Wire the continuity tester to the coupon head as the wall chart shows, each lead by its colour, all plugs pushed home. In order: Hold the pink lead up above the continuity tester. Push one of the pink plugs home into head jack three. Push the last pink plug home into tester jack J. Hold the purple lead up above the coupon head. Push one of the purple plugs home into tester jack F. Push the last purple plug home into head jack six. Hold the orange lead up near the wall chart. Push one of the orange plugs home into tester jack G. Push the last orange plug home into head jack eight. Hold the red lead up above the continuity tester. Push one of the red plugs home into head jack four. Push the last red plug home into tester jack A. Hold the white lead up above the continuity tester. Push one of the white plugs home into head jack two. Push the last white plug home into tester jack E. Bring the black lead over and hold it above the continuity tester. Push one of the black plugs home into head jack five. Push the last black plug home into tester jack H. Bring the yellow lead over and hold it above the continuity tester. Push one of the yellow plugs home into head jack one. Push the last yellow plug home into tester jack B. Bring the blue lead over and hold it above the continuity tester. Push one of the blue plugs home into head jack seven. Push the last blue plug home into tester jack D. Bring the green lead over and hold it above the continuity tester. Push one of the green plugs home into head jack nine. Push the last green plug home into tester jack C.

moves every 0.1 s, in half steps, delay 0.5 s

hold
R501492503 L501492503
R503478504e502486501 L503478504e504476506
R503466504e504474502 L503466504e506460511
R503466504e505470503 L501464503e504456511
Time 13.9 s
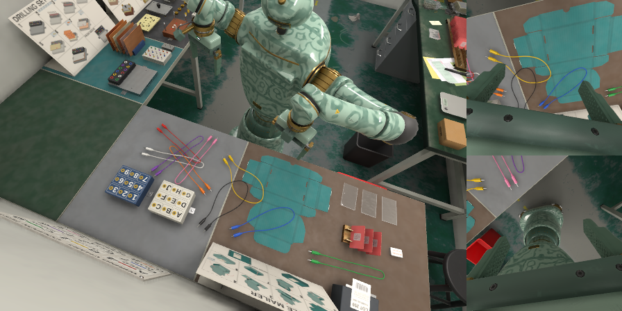C564 R483642412500600500428500570110e449603475 L552658337500600500572500430110e622621335

R500480500e504480500 L500478500e499472506
Re501494498 L497494496e499488502
R497500496
hold
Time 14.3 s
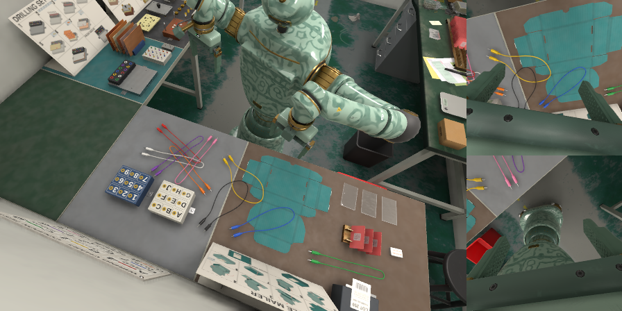C564 R483637412500600500428500570110e450599475 L553654337500600500572500430110e623616336

hold
hold
hold
L497498501499500502500
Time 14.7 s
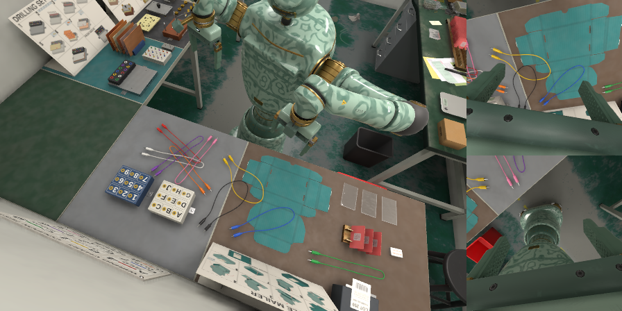C564 R483635412500600500428500570110e450597475 L552652337500600500572500430110e623613337

L490498502498502504500
L482498505497504505500
L472496507498506510500
L463494509497508512500e486494498
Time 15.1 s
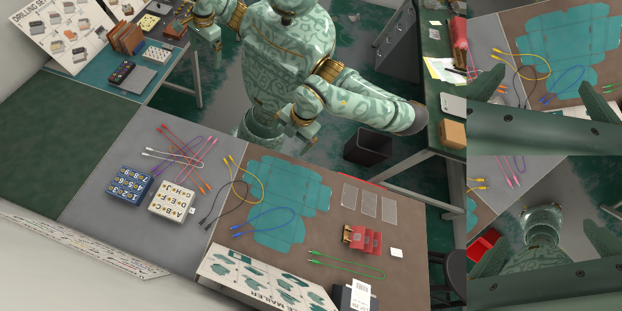C564 R483635412500600500428500570110e450597475 L552651337500600500572500430110e623613337

L456494510495510515500e483492499
L446492512495512520500e486494498
L438492511493514523500e480498495
L428492508490516526500e477500493
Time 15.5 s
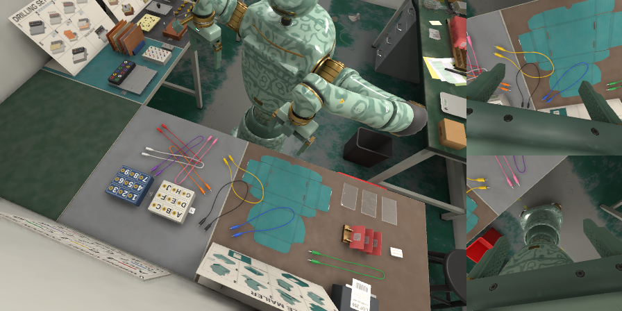C564 R483635412500600500428500570110e450597475 L549651338495600499570502428110e621613336

L420490505487516532500e477504493
L414490500486516535500e479506492
L410488493485516537500e477508492
L410486489483516541500e480514491
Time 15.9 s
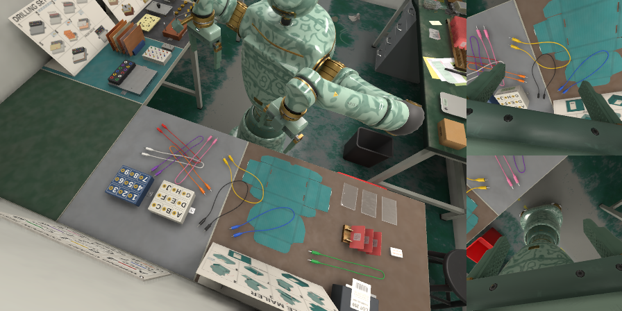C564 R483635412500600500428500570110e450597475 L537650340482598496562508422110e617611336

L411486483481516542500e480518491
L410482480475518544500e485518491
L411476483473520545500e483522490
L417470490470524546500e485522491
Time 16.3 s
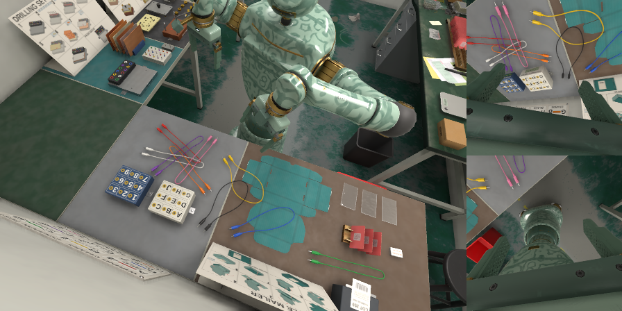C564 R483635412500600500428500570110e450597475 L518648339459590489550513414110e611612334

L420466496467528546500e487526490
L423462508465532547500e485524491
L432462523463536547500e487528490
L442462539458540547500e483532490
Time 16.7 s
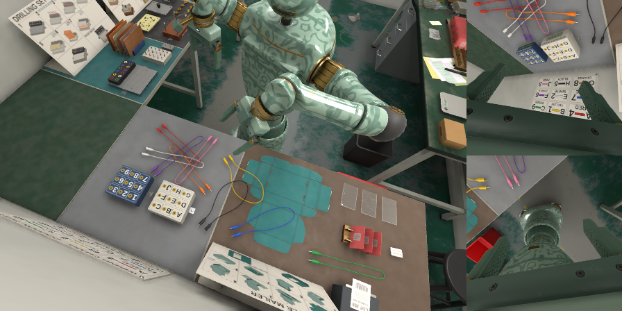C564 R483635412500600500428500570110e450597475 L496643335429568482532508405110e606615332

Re500500500 L452462555456544546500e484530492
L463464569456548543500e481528493
L477470582452552542500e483524494
L491478591450554541500e480524495
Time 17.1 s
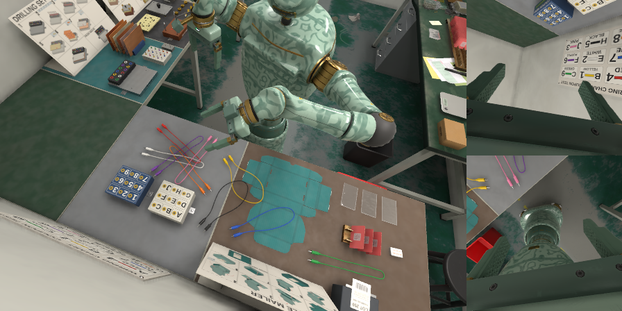C564 R483635412500600500428500570110e450597475 L480636338408537489507488401110e602620330

L503484597450556536500
L515496600447556533500
L525510598445556527500e476510500
L531526590443554522500e475502502
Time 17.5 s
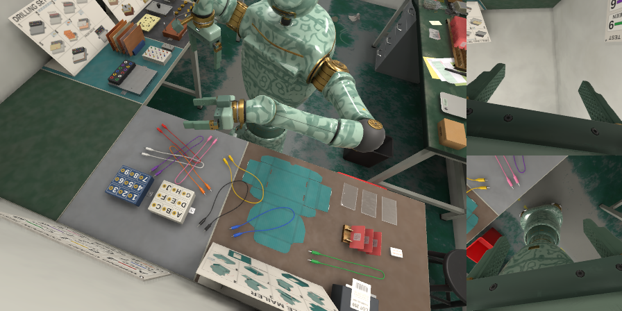C564 R483635412500600500428500570110e450597475 L473630351401511513484457411110e598625329

L538542580442554515500e476490504
L542554566440552510500e478488505
L542568548439550503500e473492505
L542580528439546498500e478490505
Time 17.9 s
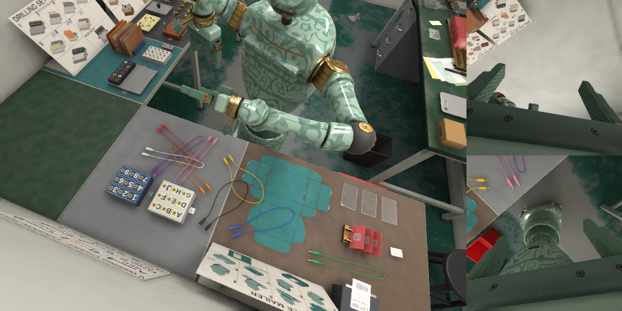C564 R483635412500600500428500570110e450597475 L476630375416502554467419452110e593627329

L540584508442540493500e474486508
L542582491442536488500e481486507
L540580475442532486500e479486508
L536576461443528485500e479488508
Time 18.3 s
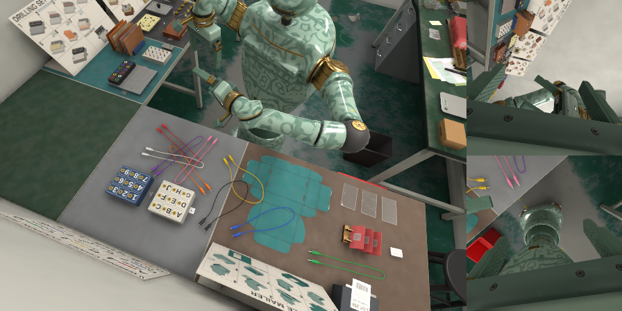C564 R483635412500600500428500570110e450597475 L485643387441528575463407506110e588626329

L530568450447522482500e476488509
L527556442449518481500e481488509
L524546439451514482500e481488509
L523536438453510482500e482486509
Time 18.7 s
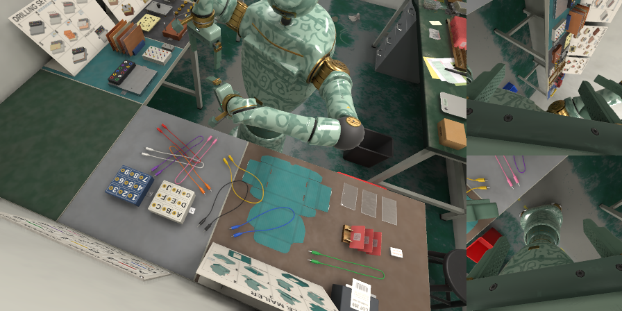C564 R483635412500600500428500570110e450597475 L493660384464564568463423552110e584623331

Re500500500 L520528439457506482500e486490507
L517520440461502484500e488490507
L515514445465500486500e488494507
L512508450470500488500e489494506
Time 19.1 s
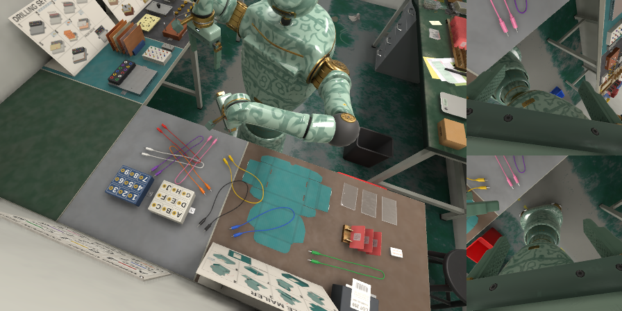C564 R483635412500600500428500570110e450597475 L499671373480586547463449578110e580621332

L510504456474500490500e491490505
L511500463477498492500e492492503
L509498471481498493500e492494503
L506498478487498494500e492496503
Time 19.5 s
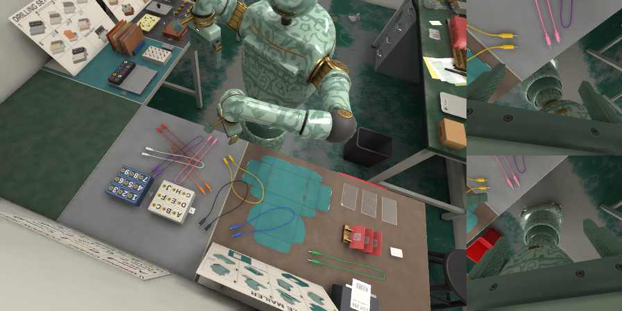C564 R483635412500600500428500570110e450597475 L502676361492597521461477589110e577620333

L504498486491498496500e495498502
L502498492e497500501
hold
L502500501498500499500
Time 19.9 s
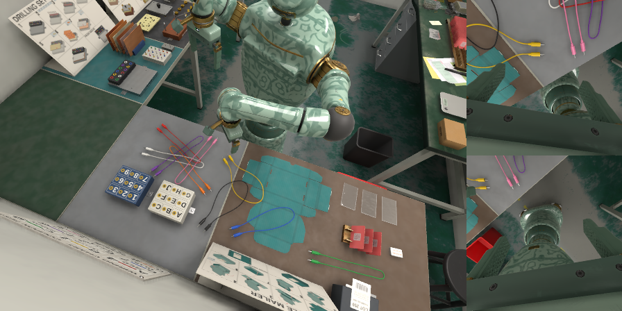C564 R483635412500600500428500570110e450597475 L505676352499600503459496591110e576618334

L502500501
hold
hold
B501499502
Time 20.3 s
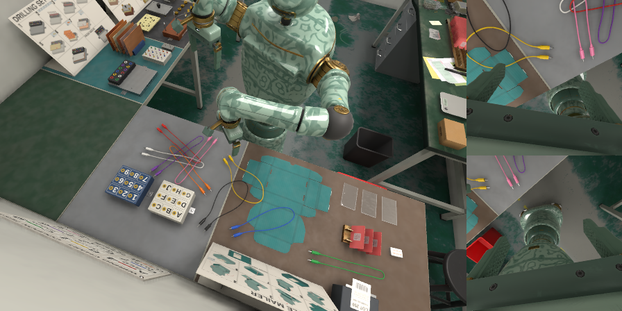C564 R483635412500600500428500570110e450597475 L505676350500600501459500591110e575618335

B504496504
B506493507
B509490511
B512487514
B514485517
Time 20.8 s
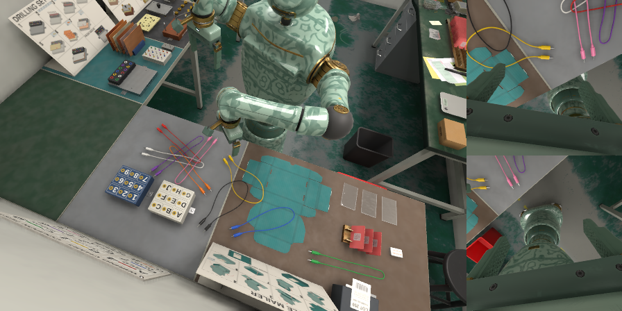C564 R483635412500600500428500570110e450597475 L505676350500600500459500591110e575618335

B515483519
B517481521
B520479524
B522477526
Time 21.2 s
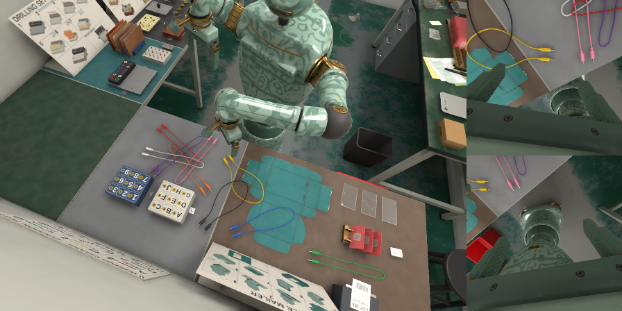C564 R479635410500600500426500567110e444597471 L503676348500600500456500590110e573618335

B523476527
B523475528
B524474529
B525473530
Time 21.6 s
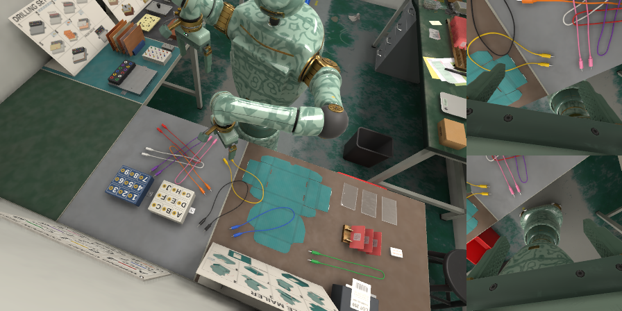C564 R472635404500600500422500562110e433597463 L499676344500600500450500587110e570618336

B525473530
B525474529
B524474529
B523475528
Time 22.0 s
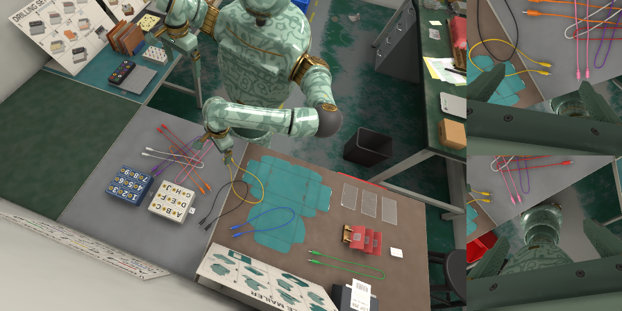C564 R462635396500600500417500555110e418597452 L495676339500600500443500582110e566618336

B523476527
B521477525
B519479523
B518481521
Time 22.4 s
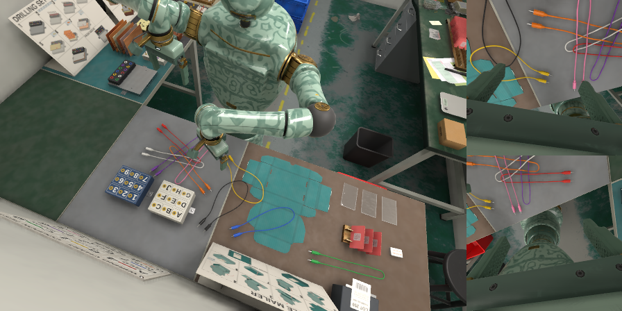C564 R453635387500600500413500549110e404597438 L491676333500600500437500577110e562618336

B516483519
B513485517
B511488514
B509491510
